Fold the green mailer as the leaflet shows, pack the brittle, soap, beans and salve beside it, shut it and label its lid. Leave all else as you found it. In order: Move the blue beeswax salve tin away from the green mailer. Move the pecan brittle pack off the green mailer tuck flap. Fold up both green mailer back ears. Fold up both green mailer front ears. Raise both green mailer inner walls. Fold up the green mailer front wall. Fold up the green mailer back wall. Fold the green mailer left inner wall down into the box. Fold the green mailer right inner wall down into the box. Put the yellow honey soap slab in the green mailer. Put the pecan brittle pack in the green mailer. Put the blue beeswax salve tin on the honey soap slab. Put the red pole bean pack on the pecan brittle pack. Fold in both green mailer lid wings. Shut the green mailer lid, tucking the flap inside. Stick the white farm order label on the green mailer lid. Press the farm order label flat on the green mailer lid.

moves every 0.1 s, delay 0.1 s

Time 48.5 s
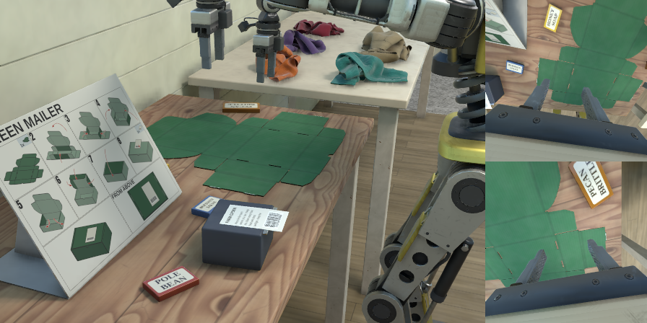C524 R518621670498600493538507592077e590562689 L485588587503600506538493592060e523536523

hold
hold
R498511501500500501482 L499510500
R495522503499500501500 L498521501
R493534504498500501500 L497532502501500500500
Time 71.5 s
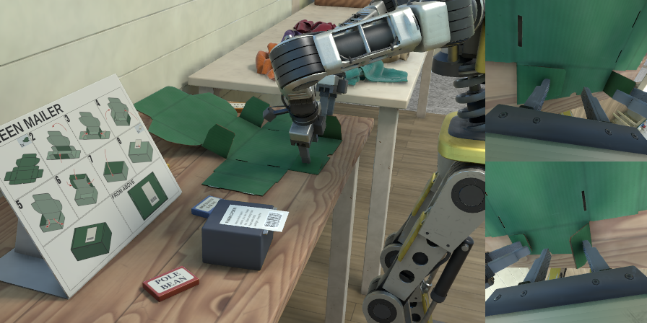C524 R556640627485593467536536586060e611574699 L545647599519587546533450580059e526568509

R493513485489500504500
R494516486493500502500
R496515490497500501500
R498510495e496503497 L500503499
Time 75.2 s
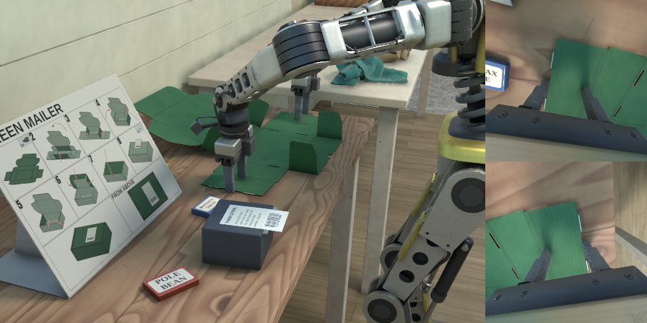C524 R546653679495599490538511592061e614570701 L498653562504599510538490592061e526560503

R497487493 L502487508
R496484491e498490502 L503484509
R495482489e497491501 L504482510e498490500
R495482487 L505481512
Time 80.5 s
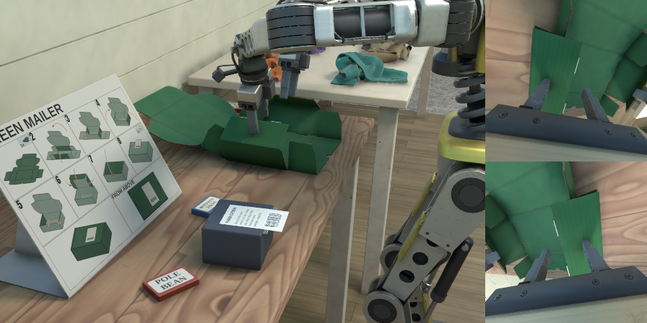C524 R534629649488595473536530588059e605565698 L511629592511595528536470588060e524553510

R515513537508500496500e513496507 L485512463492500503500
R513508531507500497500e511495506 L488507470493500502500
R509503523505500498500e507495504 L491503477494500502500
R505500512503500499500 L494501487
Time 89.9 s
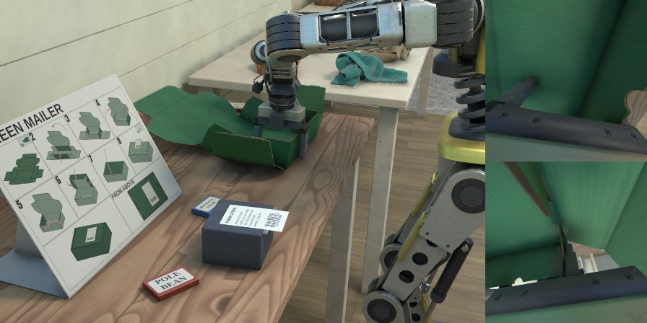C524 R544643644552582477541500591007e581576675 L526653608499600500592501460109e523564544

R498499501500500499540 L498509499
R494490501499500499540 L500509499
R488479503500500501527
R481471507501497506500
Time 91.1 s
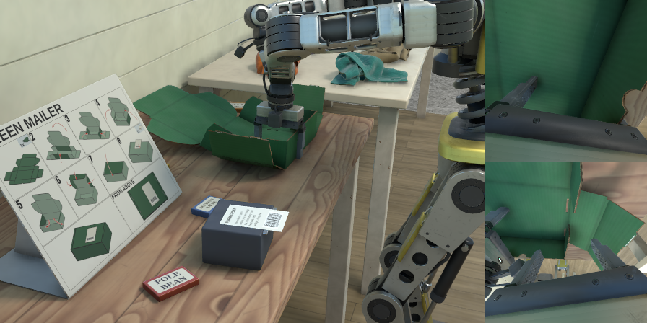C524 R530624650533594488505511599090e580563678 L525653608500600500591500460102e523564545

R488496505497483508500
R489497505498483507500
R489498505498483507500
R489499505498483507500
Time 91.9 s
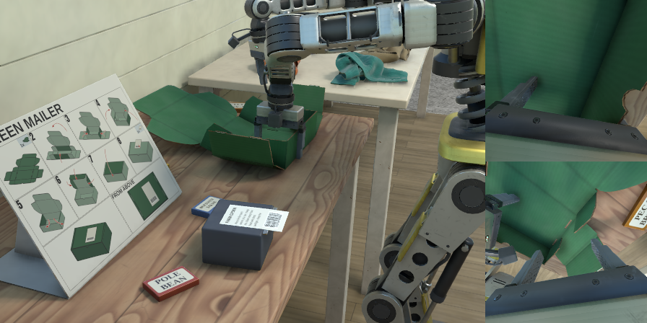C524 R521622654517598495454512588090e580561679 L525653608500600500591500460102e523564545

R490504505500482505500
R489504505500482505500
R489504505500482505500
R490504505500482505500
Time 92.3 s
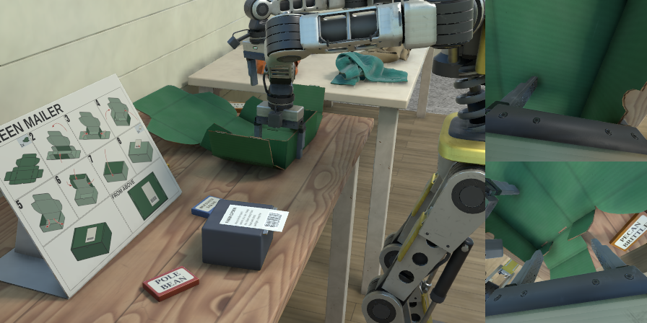C524 R517623656510599499431508572090e580562679 L525653608500600500591500460102e523564545

R490504504499482505500e500498501
R490504505499482505500e501497502
R489503505500483505500
R491504504500487504500
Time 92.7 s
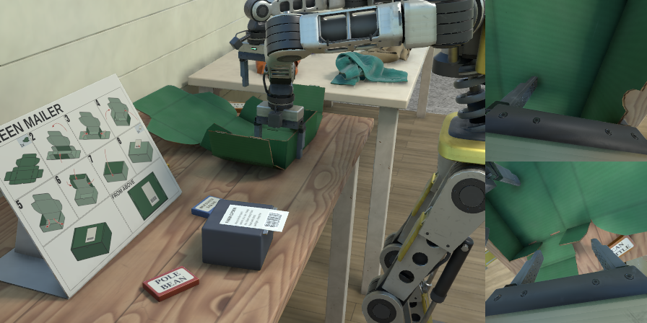C524 R513624658503600500414502551090e580561679 L525653608500600500591500460102e523564545

R493503503500491503500
R497502502500495501500
hold
R499501500
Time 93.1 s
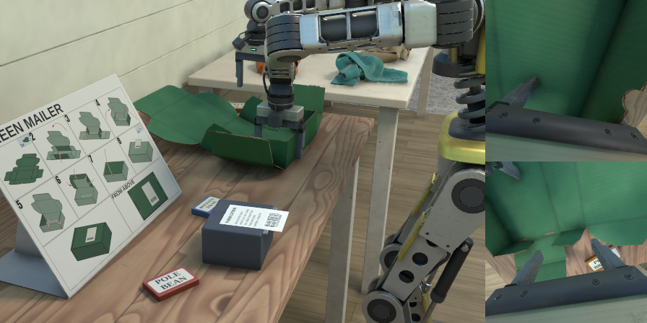C524 R511625659499600501409499540090e580561679 L525653608500600500591500460102e523564545

hold
R499503500
R498510501
R498519502
R498525502500499500500
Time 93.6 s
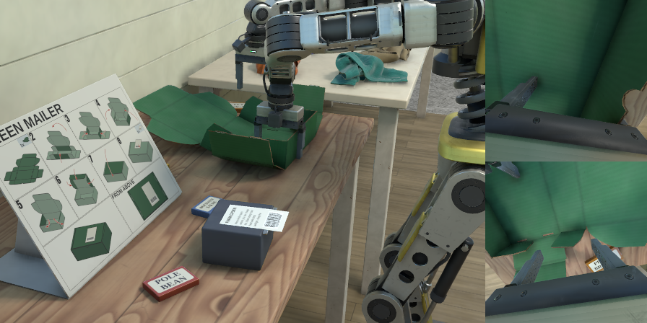C524 R511628659500600501409499541090e580563678 L525653608500600500591500460102e523564545

R499526502
R505520499
R512512496
R516502494
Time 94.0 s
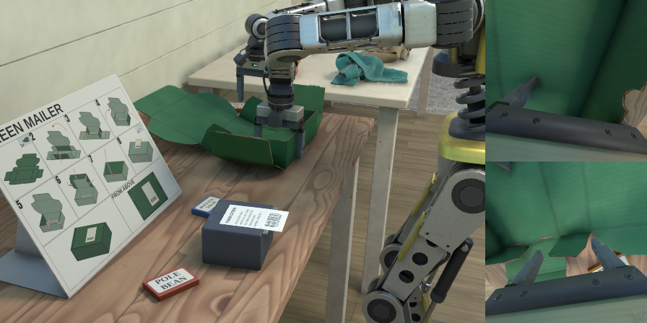C524 R514636658499600501408499540090e581567679 L525653608500600500591500460102e523564545

R517495493
R519493491
R520495491e511494513
R521498491
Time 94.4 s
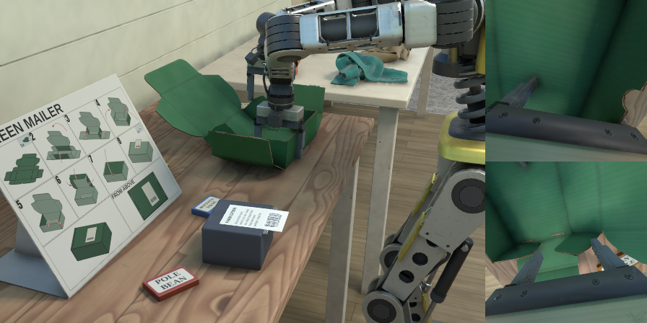C524 R521633655498600501408498540090e586566685 L525653608500600500591500460102e523564545

R521501492
R521504491
R521507491
R519510492
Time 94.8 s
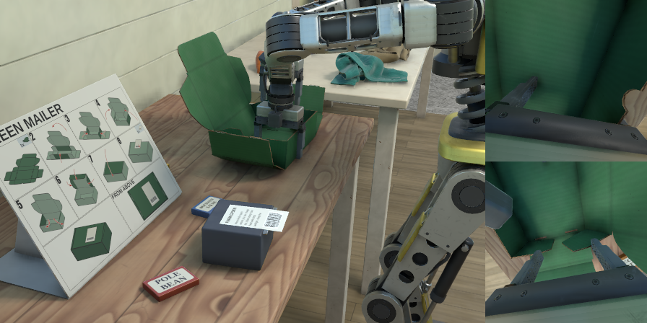C524 R530633651498600501408498540090e591566689 L525653608500600500591500460102e523564545

R516511494
R510512496
R504512499
R502513500
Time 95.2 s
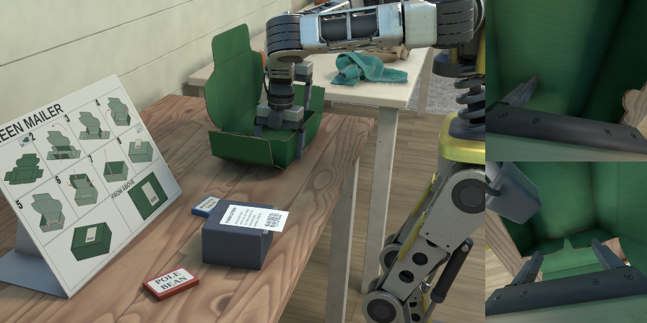C524 R534635649498600501408498540089e592567690 L525653608500600500591501460102e523564545

R502515500
R502516500
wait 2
R503515499499500498487
R505514499
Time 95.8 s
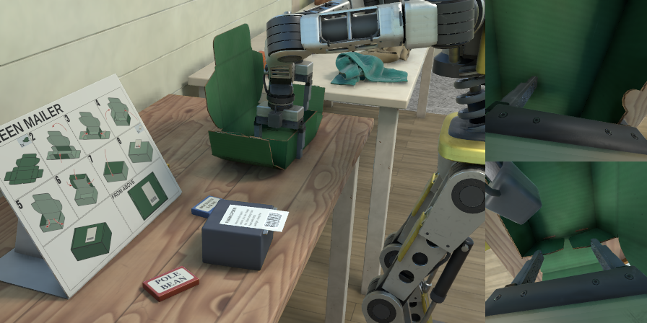C524 R534635649498600501408498540088e592567690 L525653608500600500591501460102e524564545

hold
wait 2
L501509497498500496500
hold
hold
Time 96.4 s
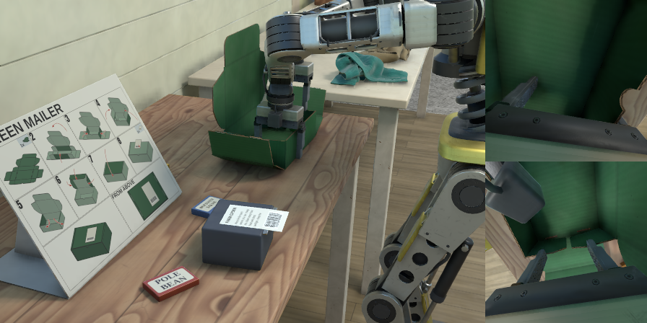C524 R535636649499600500408499540075e593567690 L525653608500600500591500460102e523564545

L501501498498500496508
L502492498
L500477500
L500463502
L501458502e497475496
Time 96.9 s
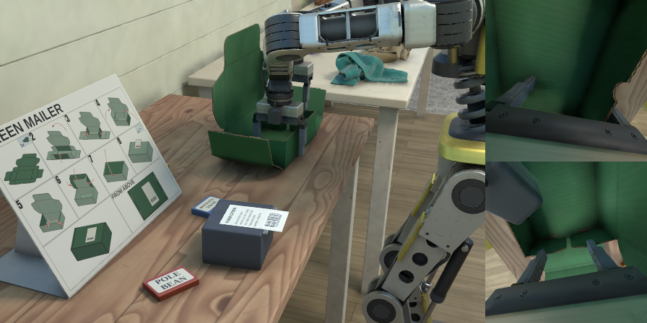C524 R535636649500600500408500540075e593567690 L526647608503600499591497460110e523560543

L500459501e497473495
Re499503499 L500468501
L500479501
L499489502
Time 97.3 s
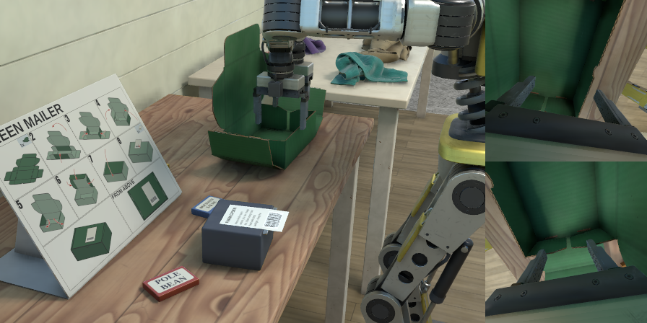C524 R535636649500600500408500540075e592566690 L526631608503600499591497460110e522550541

L500498501
L499501501500499500500
hold
hold
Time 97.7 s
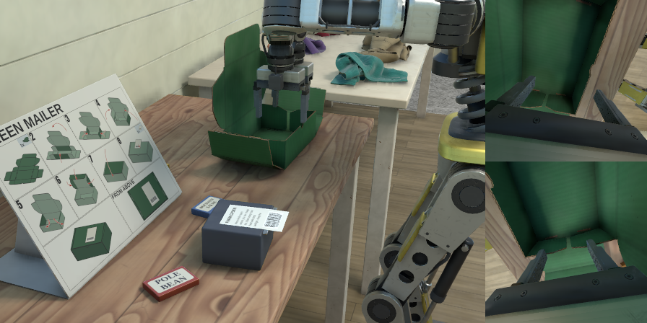C524 R535636649500600500408500540075e592566690 L526629609503600499592497460110e522550542

L500501500
hold
L498499498500498500460
L495495495501495499460
L492490491502490498460
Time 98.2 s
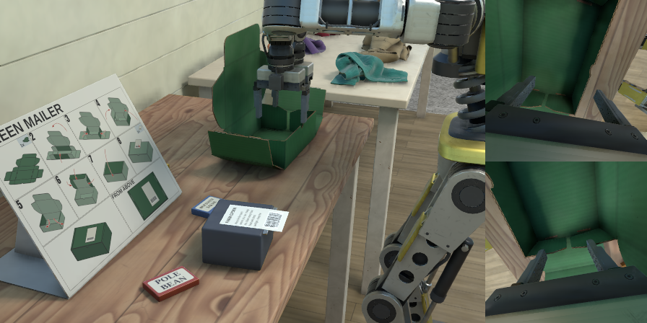C524 R535636649500600500408500540075e592566690 L526629608503600499593497462083e522550540

L490486487503485498485
L488484484504483498500
L487484483505482497500
L486484483504481497500
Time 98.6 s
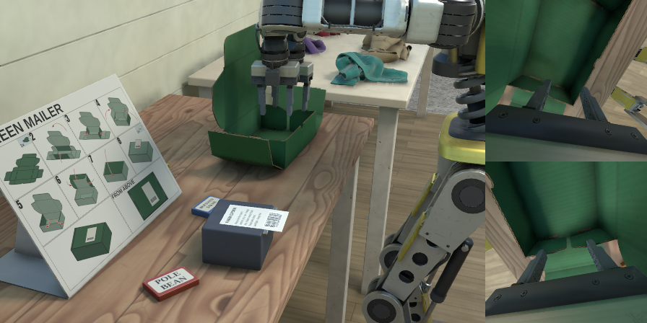C524 R535636649500600500408500540075e592566690 L521623602506600505598495483055e521547528

L486483482504481497500
L487485482504482497500
L487488482503482497500
L486491480503482496500
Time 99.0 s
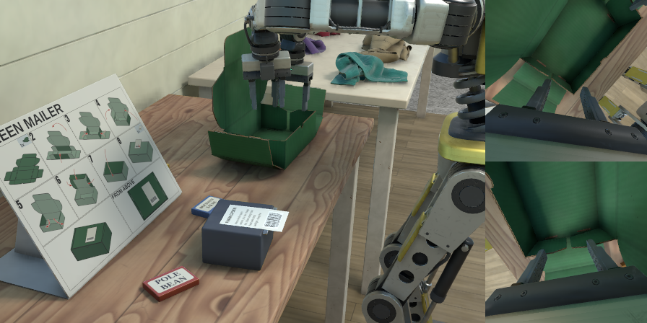C524 R535636649500600500408500540075e592566690 L516616594507599514599491510055e522545516

L486495479503482495500
L486500477502482494500
L485504477502482493500e507502478
L485505476502482493500
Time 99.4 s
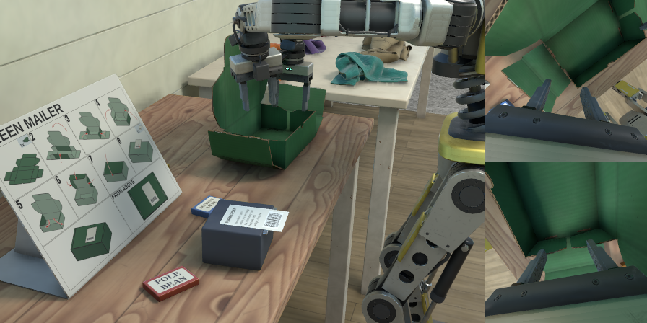C524 R535636649500600500408500540075e592566690 L510614585510598520592483536055e525546505

L485505476502483493500
L486505476502483493500
L485505476502482493500
L485506476502482492500
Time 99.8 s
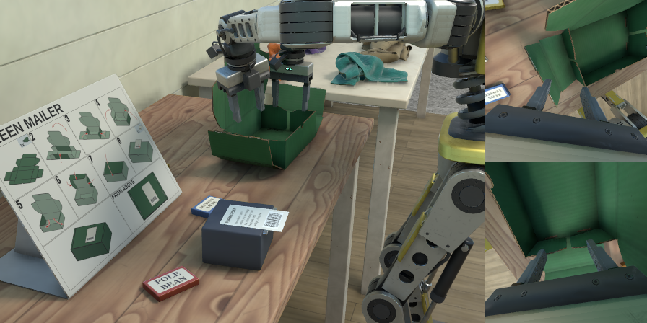C524 R535636649500600500408500540075e592566690 L504616574514595526577473557055e529549496

L485506476502482493500
L485505477501483493500
L485505477501483493500
L485508477503483493500
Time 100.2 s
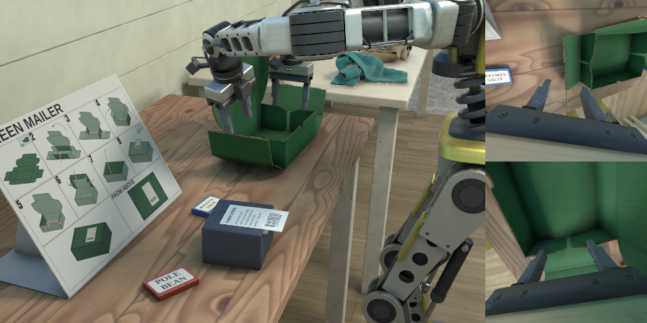C524 R535636649500600500408500540075e592566690 L498618564517593533557464574055e532551490

L487513478505484492500e507506489
L490524485508488491500e505511494
L495539496512493492500e501522501
L502544508515498493500e499528506
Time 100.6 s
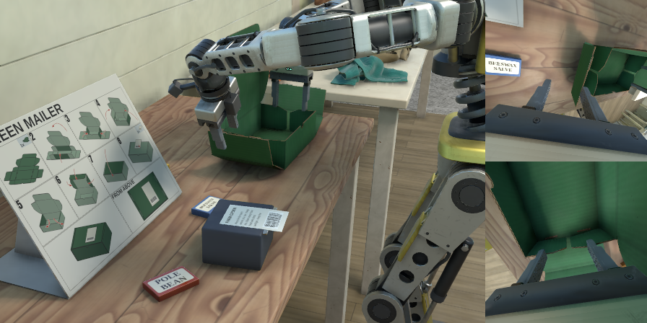C524 R535636649499600500408500540075e592566690 L493625556520587545536451579055e534557488

L508537520514500494500e496526511
L512524530512500495500
L515513537510500496500
L516507539509500497500
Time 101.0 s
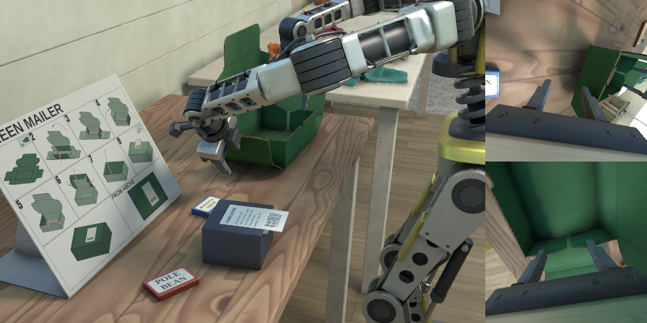C524 R535636649500600500408500540075e592566690 L497639566527574561530433568055e533567493

L516505539508500497500
L515501535505500497500
L513494531e494498510
L511489527e494492508
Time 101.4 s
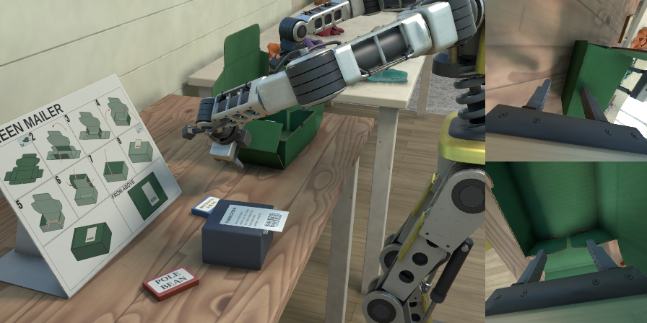C524 R535636649500600500408500540075e592566690 L504639581530566569527425561055e531570497

L509487523e494490507
L508487521497500502500
L509489522494500503500
L508493521491500504500
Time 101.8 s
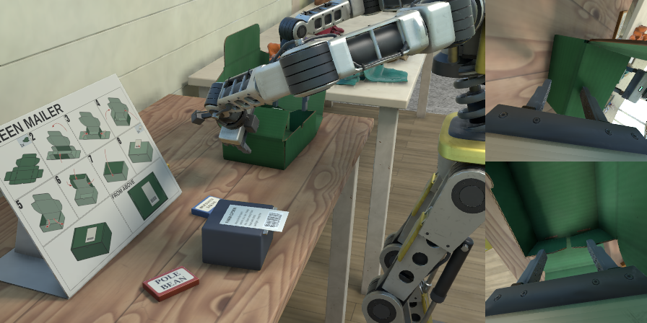C524 R535636649500600500408500540075e592566690 L508633590529569567528427563055e528565500

L507499519487500505500
L505504515485500506500
L502508510483500507500
L500511505482500507500
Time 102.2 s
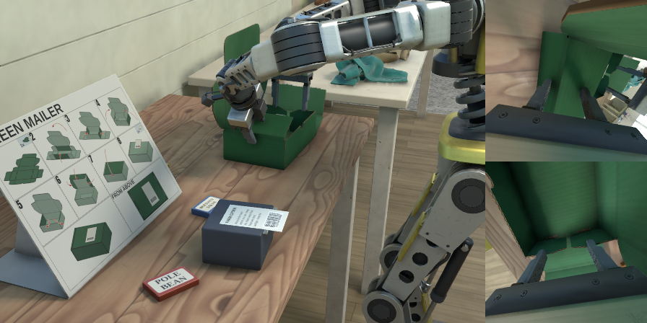C524 R535636649500600500408500540075e592566690 L511633597523582552533443575055e524557510

L498513503482500507500e491479533
L497515503483500508500
L496514503484499510500
L495514502487498513500e498494524
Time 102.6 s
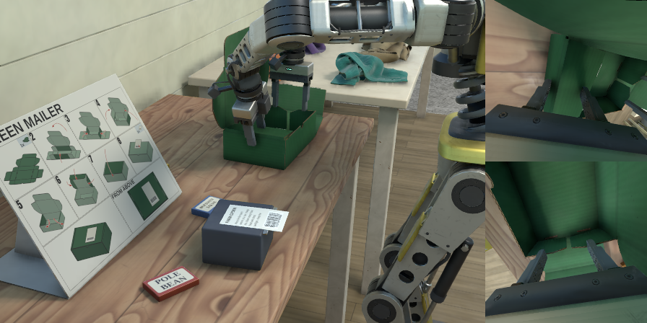C524 R535636649499600500408500540075e592566690 L510638598512595530538468587055e521549524

L493513502491498516500e499502515
L492512502494498518500e499504514
L492511503494498519500e499506513
L492511501495498518500e499509511
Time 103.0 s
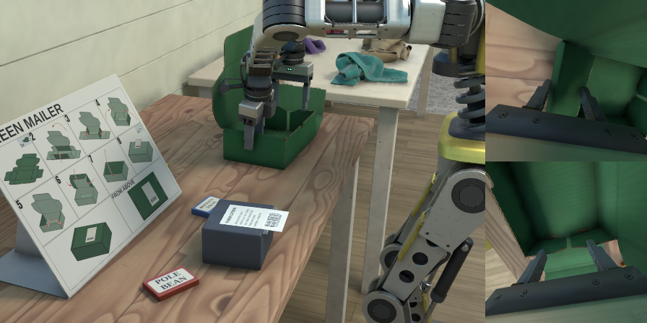C524 R535636649499600500408500540075e592566690 L508642599488598518541489590055e521550530

Re501508500 L491512499498498517500e500512507
L491512497500498515500e500513499
Re500504499 L492511496502499512500e501515494
L494507496502500508500e501513492
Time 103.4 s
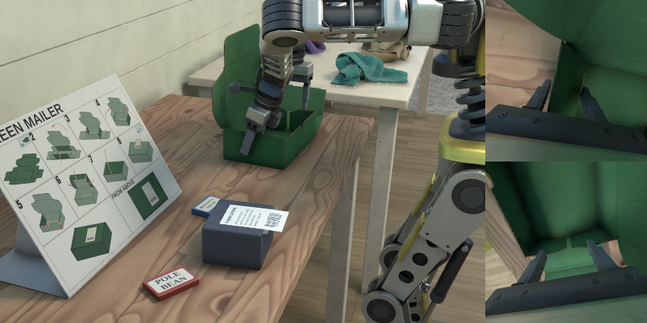C524 R535636649499600500408500540075e593567690 L505647599466593515540500592055e521556531

L496503498e501506495
Le500502498
hold
hold
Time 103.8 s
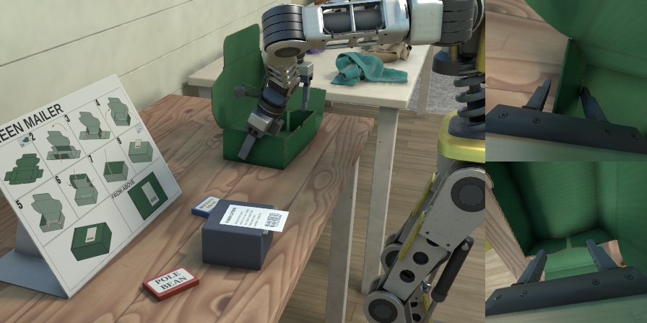C524 R535636649499600500408500540075e592566690 L504648598461591517540500591055e521558530

hold
L496501496500500500460
L494502492500500500460
L495502493500500500460
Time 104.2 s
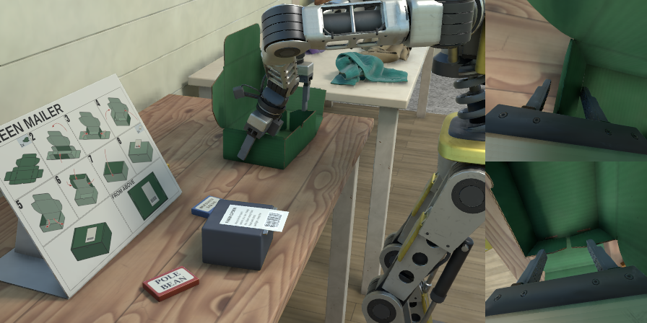C524 R535636648499600499408500540075e592566690 L504648597462591517541500591029e521558528

L495501495500500501477
hold
hold
hold
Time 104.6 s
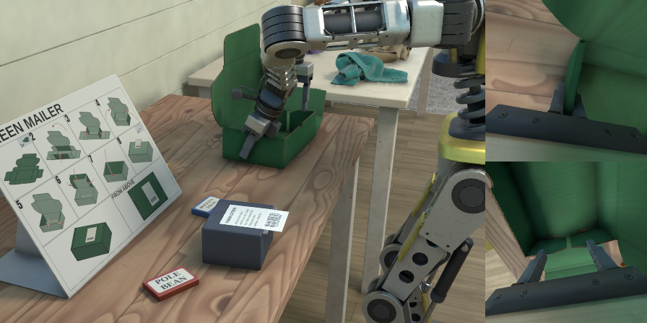C524 R535636648499600499408500540075e592566690 L503649595461591516541501591009e521557527

L500500503501500500500
L500500503501500500497
hold
hold
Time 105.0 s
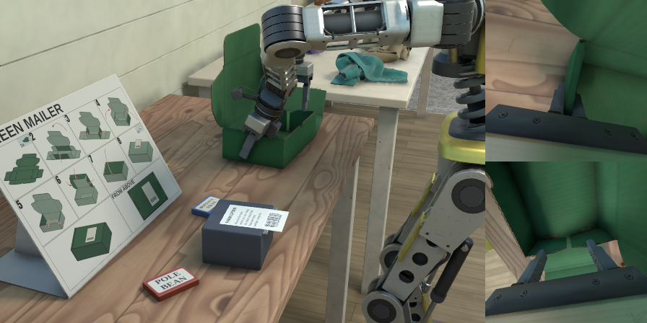C524 R535636648499600499409500540075e592566690 L503649595461591516541501591008e521557528

L498501498501500500511
L496503495500500500500
L496508493
L495512492499499501500
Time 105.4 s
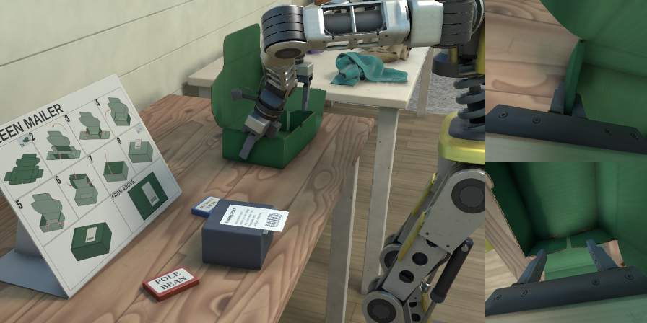C524 R535636648499600499409500540075e592567690 L503650595461591517541501591008e521558527

L495515492497499501500
L496519493497500502500
L495519491495500502500e502515501
L494518489493500503500e502516501
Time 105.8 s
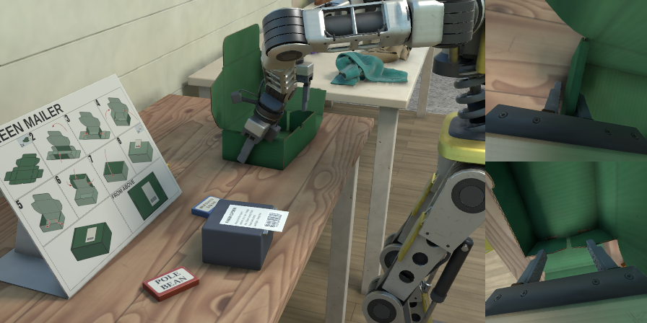C524 R535636648499600499409499541075e592566690 L502651594460591514541504591021e521560528

L493519487493499504500e501512505
L493520486493499504500e501510506
L493519487494499503500
hold
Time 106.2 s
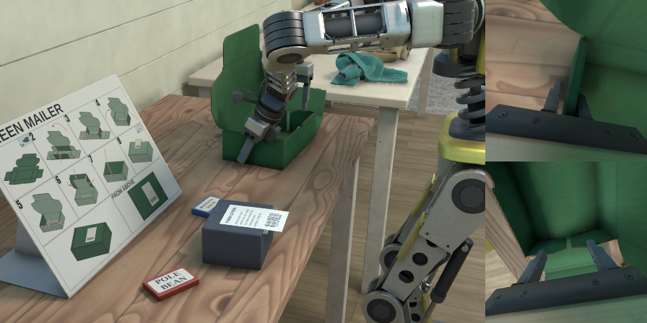C524 R535636648499600499409499541075e592567690 L502651594459591510542509590022e521561529

hold
R501501502502499499480
R500489502502500499500
R498473503500505501500
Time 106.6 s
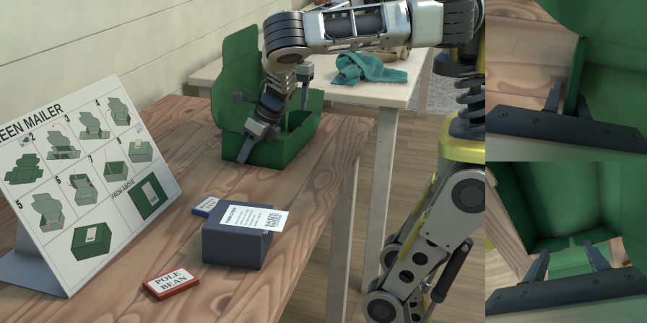C524 R536634649500600500409500541055e592566690 L501651593459591509541510591020e521561529

R499464503498510501500 L497518491
R501472507496514500500
R504483509495516500500
R506489511494518500500
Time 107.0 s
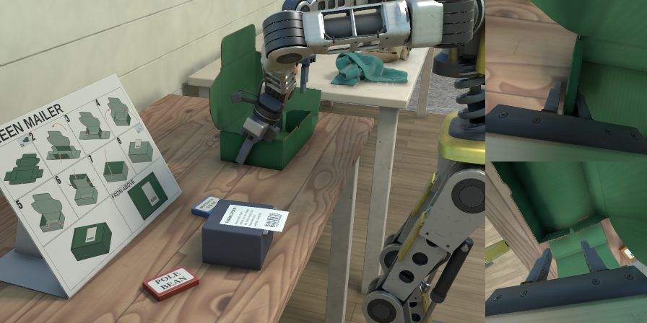C524 R537622651498600495418501557055e597562694 L501651593459591509541510590021e521561529

R506489511494519500500
R505490511494519500500
R505490511494518500500
R506492512494518499500
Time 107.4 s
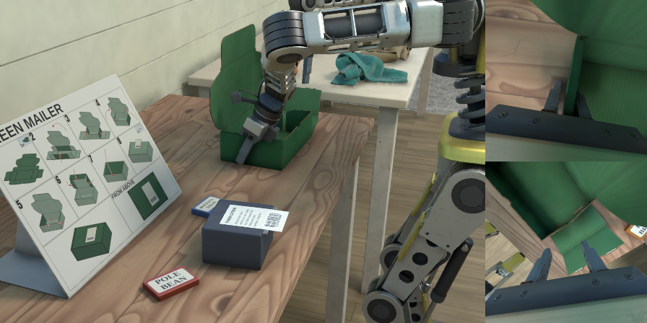C524 R540617656495599487437507577055e605561699 L501651593459591509541510590021e521561529

R505493513494518499500e518494509
R505495515494518499500
R505496516494518498500
R505500517494518497500
